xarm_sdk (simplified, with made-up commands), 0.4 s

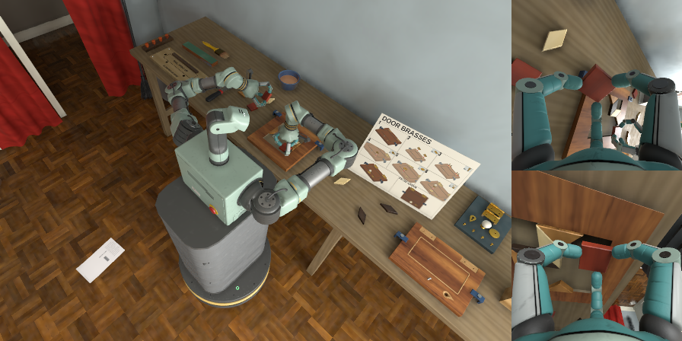R 434 14 866, -4 1 -100, -96 26 4, 47, tips 0 -32 135, 28 16 133, -26 15 134. L 549 270 949, 68 -36 -64, 58 -26 77, 47, tips 0 32 136, 26 -16 134, -28 -16 133. Base. Camera -337 -496 1995, 42 38 -83, 71 -70 4
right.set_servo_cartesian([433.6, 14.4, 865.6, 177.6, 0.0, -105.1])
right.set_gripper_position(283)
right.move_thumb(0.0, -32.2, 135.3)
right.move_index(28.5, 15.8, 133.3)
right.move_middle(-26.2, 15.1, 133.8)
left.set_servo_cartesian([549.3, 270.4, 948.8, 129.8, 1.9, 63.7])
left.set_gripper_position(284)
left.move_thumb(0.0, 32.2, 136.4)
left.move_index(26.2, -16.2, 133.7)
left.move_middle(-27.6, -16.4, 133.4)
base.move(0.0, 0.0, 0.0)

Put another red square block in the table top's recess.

right.set_servo_cartesian([433.9, 11.2, 865.2, 177.7, 0.0, -105.1])
right.set_gripper_position(193)
right.move_thumb(0.0, -25.6, 132.7)
right.move_index(16.4, 8.7, 126.6)
right.move_middle(-18.3, 14.0, 130.8)
left.set_servo_cartesian([549.3, 268.5, 949.2, 129.7, 1.9, 63.6])
left.set_gripper_position(194)
left.move_thumb(0.0, 25.8, 133.4)
left.move_index(17.5, -12.9, 129.9)
left.move_middle(-17.5, -10.5, 128.7)
